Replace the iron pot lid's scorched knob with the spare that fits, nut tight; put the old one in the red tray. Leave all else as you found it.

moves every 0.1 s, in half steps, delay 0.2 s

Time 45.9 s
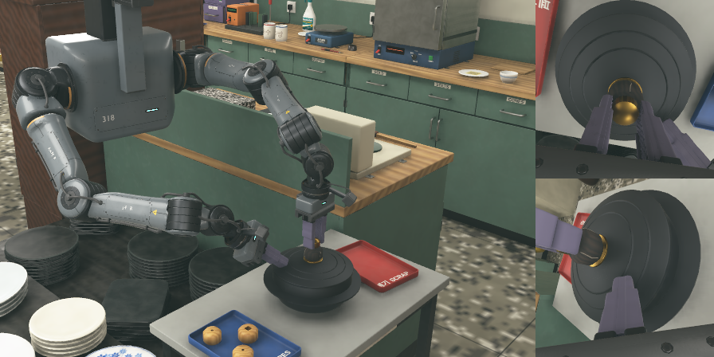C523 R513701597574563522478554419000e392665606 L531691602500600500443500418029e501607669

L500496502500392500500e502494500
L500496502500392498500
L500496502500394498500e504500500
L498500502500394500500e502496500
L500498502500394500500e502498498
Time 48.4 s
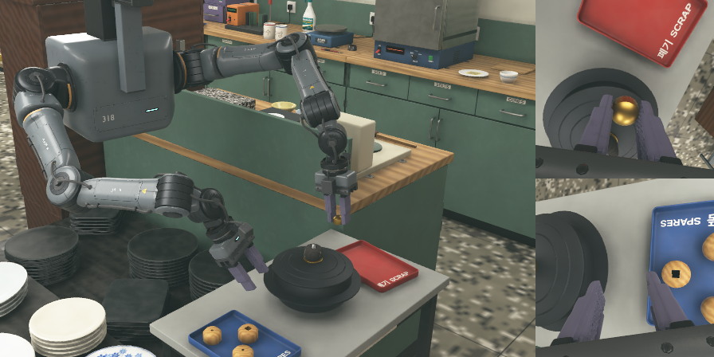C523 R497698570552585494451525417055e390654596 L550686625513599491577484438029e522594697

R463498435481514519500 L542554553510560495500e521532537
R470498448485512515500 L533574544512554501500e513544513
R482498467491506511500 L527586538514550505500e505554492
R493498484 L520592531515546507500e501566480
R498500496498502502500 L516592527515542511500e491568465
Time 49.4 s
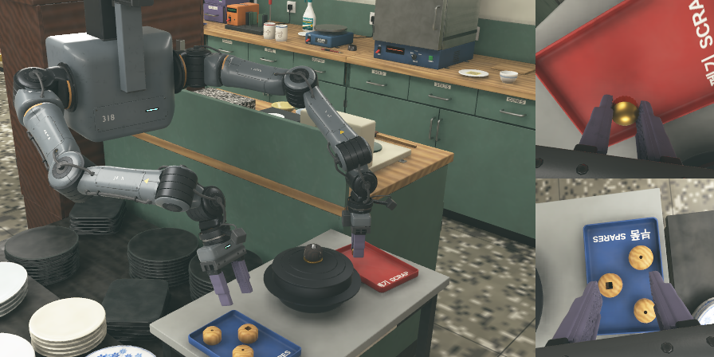C523 R487698552533591473438500422056e393644593 L565723646501600500498500400029e526619702

L500524502500502502515
L500512500500502500500
L500504500
hold
hold
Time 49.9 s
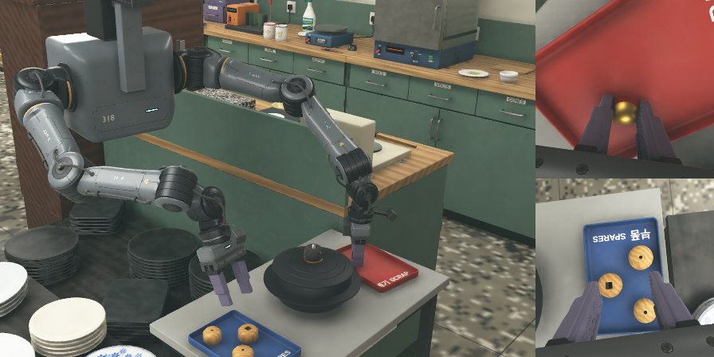C523 R487698552533591473438500422056e393644593 L566729646501600500495500400029e524624698

hold
hold
hold
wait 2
R500508504500494500500 L500482500
R501518508500488498500 L500460498
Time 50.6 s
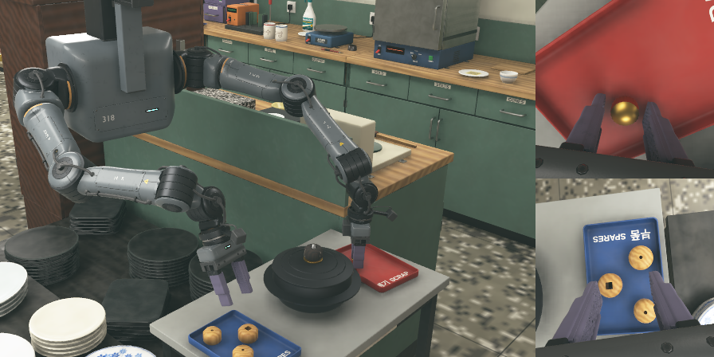C523 R487698552533591473438500422056e393644593 L566729646501600500495500400044e525624699

R501524510500482498500 L498436494498506498500
R501526512500480498500 L489422489496514498511
R501526512500480496500 L485420481494522494500
R501528512500478496500 L480428475491528493500
R501528512500478496500 L476432474491530491500
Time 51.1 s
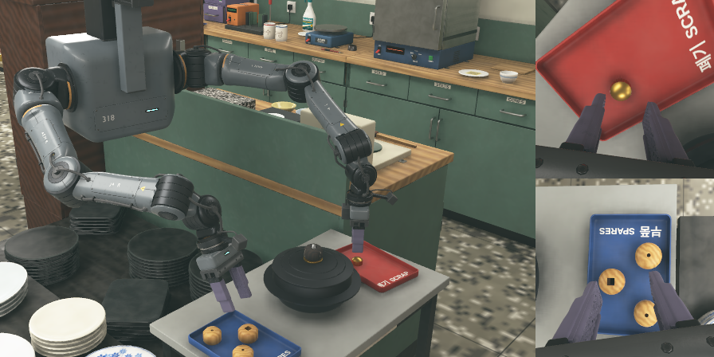C523 R487703555538590478449500414056e391647593 L564714644502600498488498401044e527615704

R501528512500480496500 L478434474491530491500
R501528512498480496500 L478434474491532491500e502452522
R499528512498480496500 L474436472491532489500
R501526512498480496500 L467444464493530486500
R501526512498480496500 L459456455493530488500
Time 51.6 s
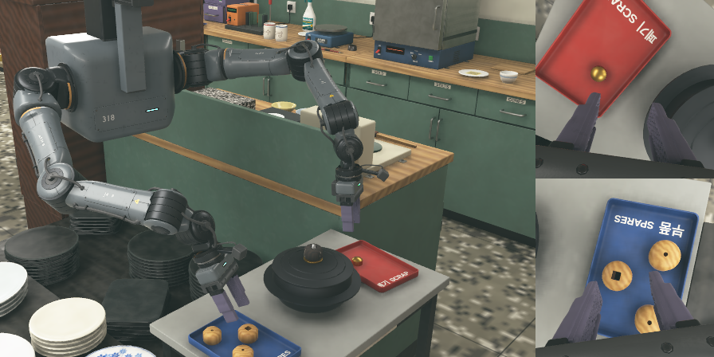C523 R487711558544588485468501405056e386651592 L558695637510599487459492409055e529602712

R499522508498484496500 L448468444493530488500
R498516506500488496500e490516505 L439482436495528486500
L433494431495526486500
L431500429495526486500
L437502432495524488500
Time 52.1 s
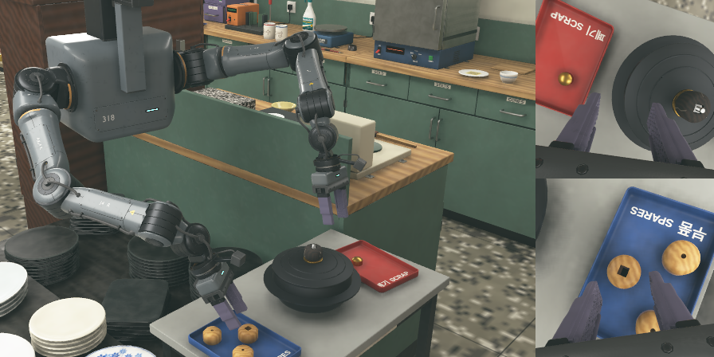C523 R487717561549587491482500402056e383655593 L544686622518596478435494424055e527595709

R500500500 L441502438497520488500e474494450
L455502455497514490500e477492460
L470502472498510494500
L487502487
L498500496500502500500
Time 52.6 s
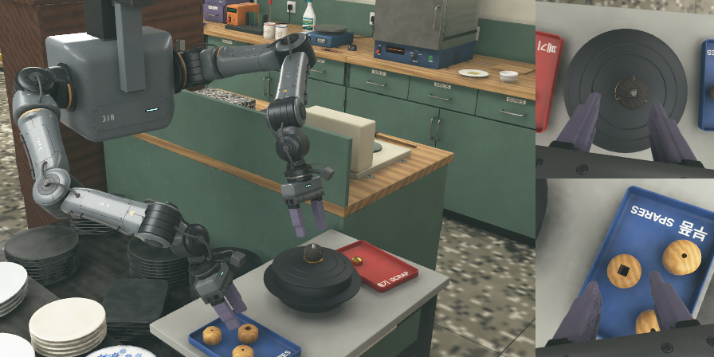C523 R487717561549587491482500402056e383655593 L529686607523593471422500438055e521594696

hold
hold
R508514497498500500500 L504516496
R516528495 L507532489
R520534497 L509542487
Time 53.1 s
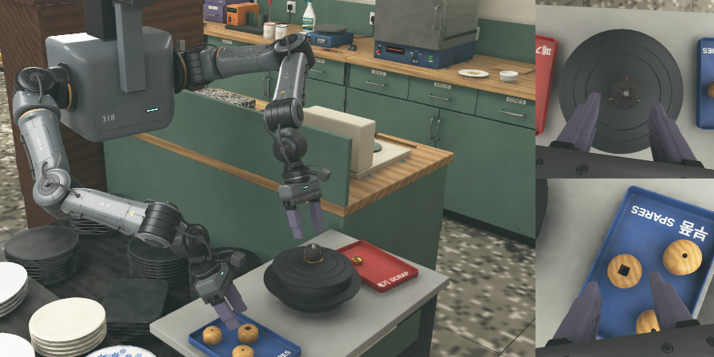C523 R487717561549587491482500402056e383655593 L528687605523593470421500439055e520594695

R522534496 L509540487
R518532497 L509536489
R514526499 L507528489
R508514497 L504516494
hold
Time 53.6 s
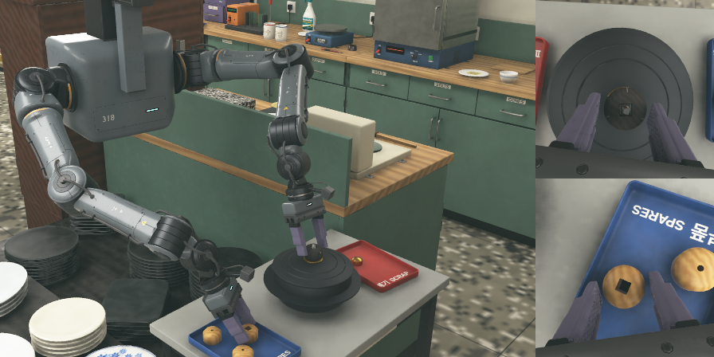C523 R493726560549587491482500402056e390654597 L531697602523593470421500439055e519601690

hold
R500500500500498500460 L500500502498500500460
R500502500500498500460 L500500502498500500460
R502500502500500500460 L500500500500500500460
L500500498
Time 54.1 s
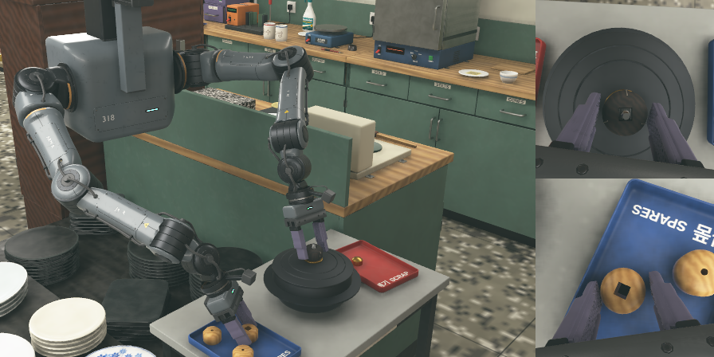C523 R493728559549587491483500401056e392654597 L531698602523592470421500439055e519602690

R500500500500500500460 L500502500500500500460
R500500500500500500490 L500502500500500500490
R500500500500500500490 L500502500500500500490
R500500500500500500490 L500502500500500500490
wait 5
R500480500 L500482500
R500456500 L500464500
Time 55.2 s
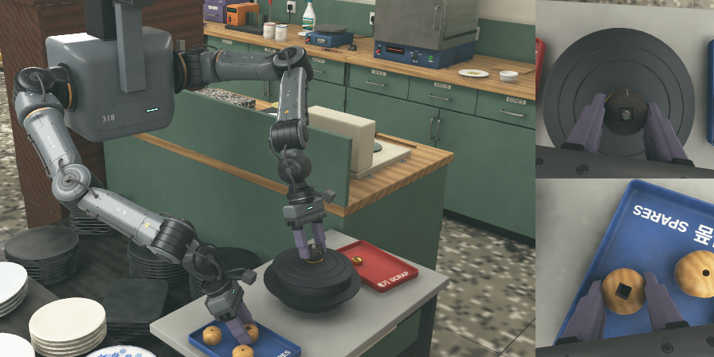C523 R493728559549587491483500402044e393654598 L531698602523593470421499439044e519602690

R504430504 L500450498
R511414509 L504448500
R522408522 L519456511502496500500
R533410536 L538470525502490500500
R539414545 L561490540500482500500e514490529
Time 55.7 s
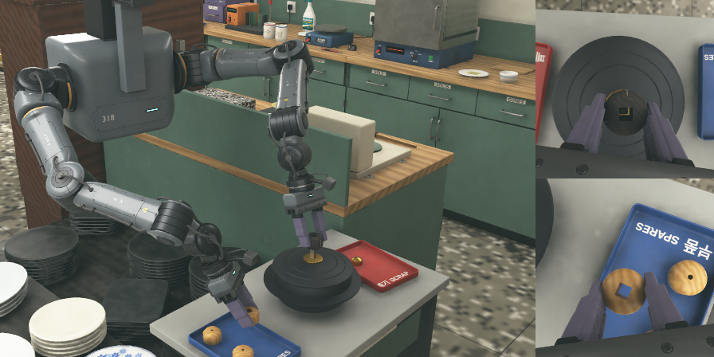C523 R494714561549586491483499402044e391650594 L531689602523592469421499439044e520597692

R544420549 L578502550500478500500
R550428554 L586508556500476500500
R557440560 L588510556500476500500
R563458568e559474538 L588516558500476500500
R568474573 L584524554500476498500
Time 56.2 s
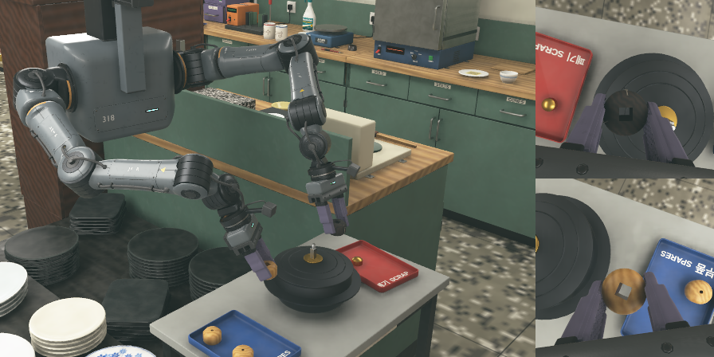C523 R505691573549587491483500402044e400641596 L548686613527593474432500427044e524596700

R570488577 L576542549500480498500e516538523
R570498575 L565560543500484500500e513548517
R565502571 L549578533500488500500
R557504562 L536588523500494498500
R537512539 L523592512498498498500
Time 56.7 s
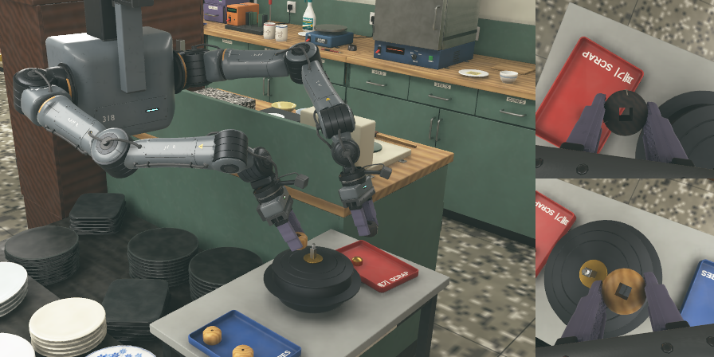C523 R523684593549587491483500402044e416634609 L570696627532593480448500415044e528604707

R517522519 L515586507
R504516506 L506566506
L504542502
L504520500
hold
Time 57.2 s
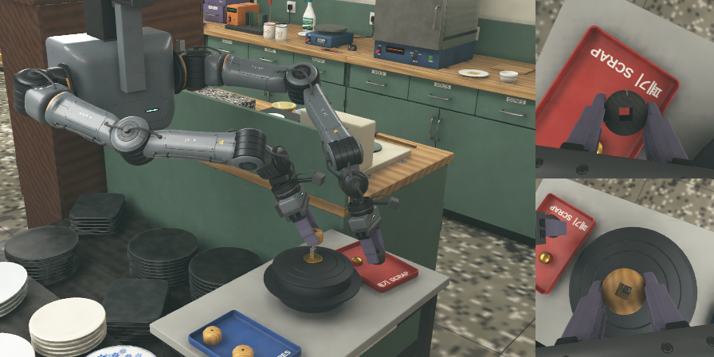C523 R532688603549587491483500402044e423631618 L576719631533592481451500413044e528618704

hold
hold
R500504500 L500502500
R500508500 L500506500
R500510500 L498510500
R500510500 L500510500
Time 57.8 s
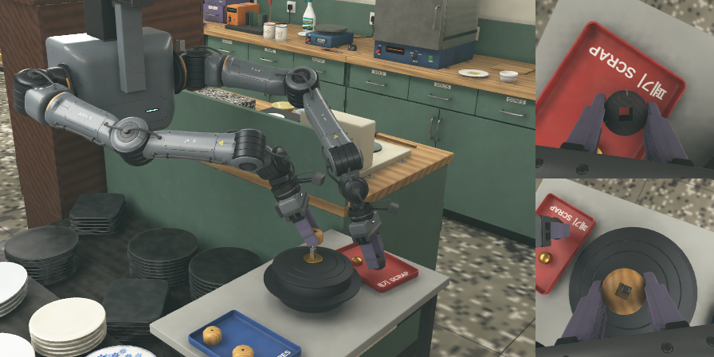C523 R532688603549587491483500402044e423631618 L577721631533592481451499413044e527620704

R500512500 L500510500
R500512500 L500510500
R500510500 L500510500
R500510498 L500508500
R500510500 L500508500
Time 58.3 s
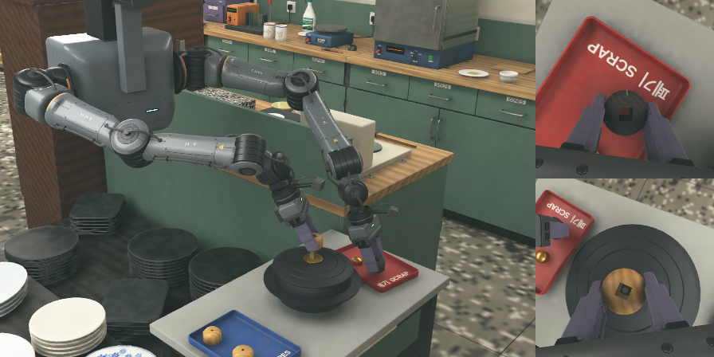C523 R532691603549587491483500402044e423633618 L577724631533592481451500413044e527621703

R500510500 L500510500
R500510500 L500510500
R500512500 L500510500
R500512500 L500508500
R500512500
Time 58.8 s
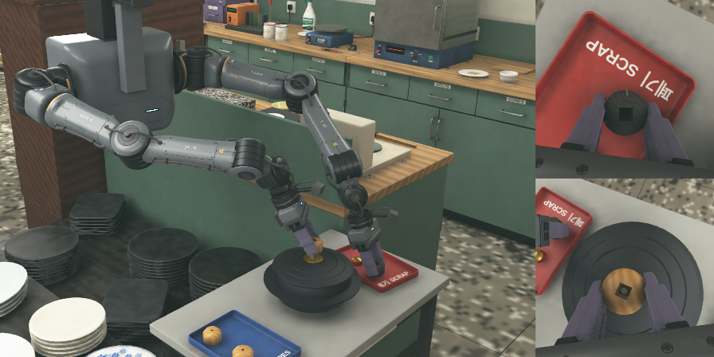C523 R532694603549587491483500402044e423634619 L577727631533592481451499413044e526623702

R500510500
R500510500
R500510500
R500512500
R500508500
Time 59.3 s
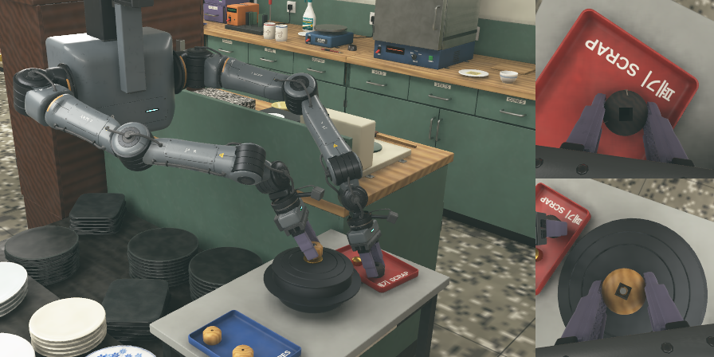C523 R532697603549587491483500402044e423635619 L577728631533592481451499413044e526624702

hold
hold
R500504500500500500511 L500500500500500500511
hold
hold
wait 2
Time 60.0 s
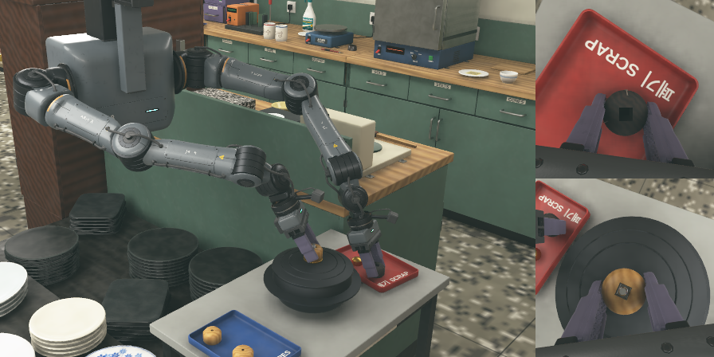C523 R532698603549587491483500402044e423636620 L577728631533592481451499413044e526624702

L500500500
R496490500 L496492502
R486476501 L490478505
R474460502502502498500 L485458509
R462444505506502496500 L477442518500498502500
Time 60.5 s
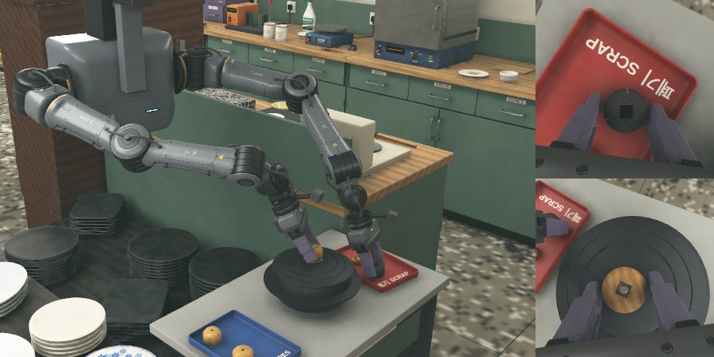C523 R531697603549587491483500402055e423636619 L576726632533592481451499413055e526623703

R458456499515504491500 L468450530498490506500
R463486489529510482500 L463480545495480510500
R465510485536512477460 L464504551493476515500
R467516484538512477460e435570483 L465512549493476517500
R471514482538510477460 L475512538495482512500
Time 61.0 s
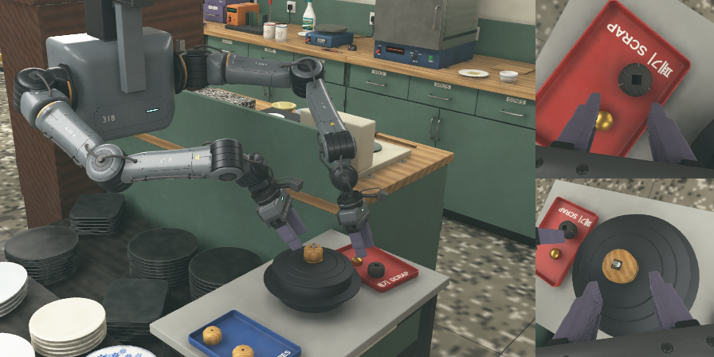C523 R522689602558582501478517404055e410644607 L568716640530593481460494409055e531615714

R475512482537508479500 L484512527497488508500
R477510484531506484500 L489510515498492504500
R483508489521506488460
R492504495514504493500 L500502500
hold
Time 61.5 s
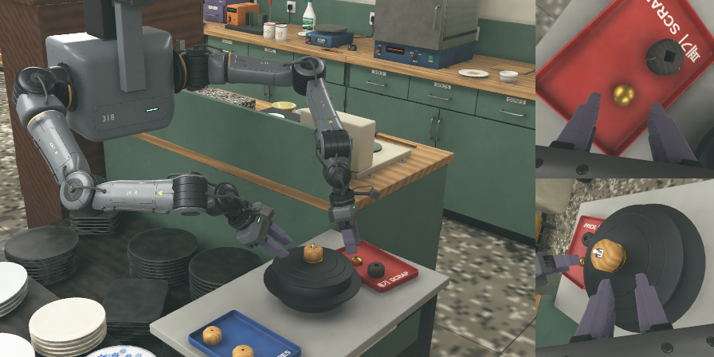C523 R514692597572567520476550417020e395659604 L563719647525595481473488404055e533616724

R500500500
hold
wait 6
R502500502
hold
R500500500
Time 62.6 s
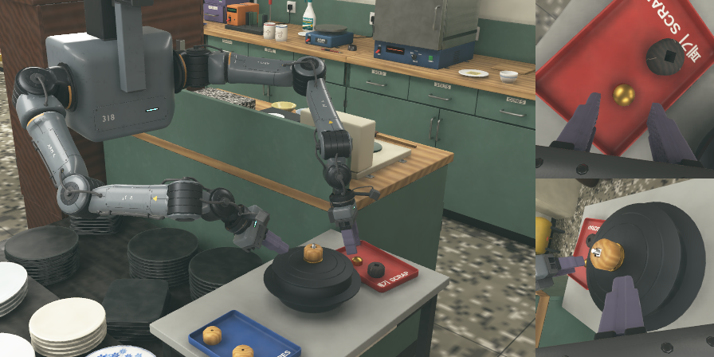C523 R514692597574564521476554419000e393662604 L563719647525595481473488404055e533616724

hold
R500502500 L500500500500500502495
R500514500 L502504500504500506500
R500528500500498500500 L504508498509500509500
R498538498 L506510496511500515500
